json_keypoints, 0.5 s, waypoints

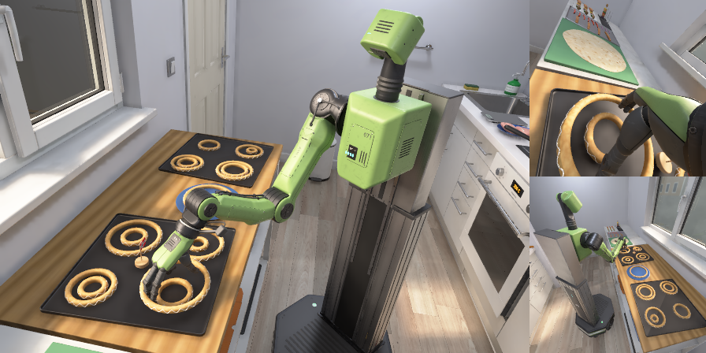R 647 -116 44, 1 0 -100, 99 11 1, 96, tips 16 -24 117, 21 106 123, 5 104 124, -9 28 88. Base. Camera 928 519 758, -58 -65 -49, -77 63 7
{"arm": {"points": [645.8, -116.3, 164.2, 589.7, -122.1, 43.5, 705.0, -109.6, 45.0], "thumb": [16.1, -24.3, 117.2], "index": [20.9, 106.1, 123.3], "middle": [4.5, 104.1, 124.1], "ring": [-8.6, 28.4, 88.4]}, "base": [0.0, 0.0, 0.000]}

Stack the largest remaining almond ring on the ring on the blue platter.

{"arm": {"points": [624.9, -131.0, 168.7, 568.6, -134.6, 47.9, 684.3, -126.6, 49.5], "thumb": [17.4, -32.7, 112.4], "index": [21.0, 109.6, 122.1], "middle": [4.3, 109.9, 123.5], "ring": [-8.6, 28.3, 88.3]}}
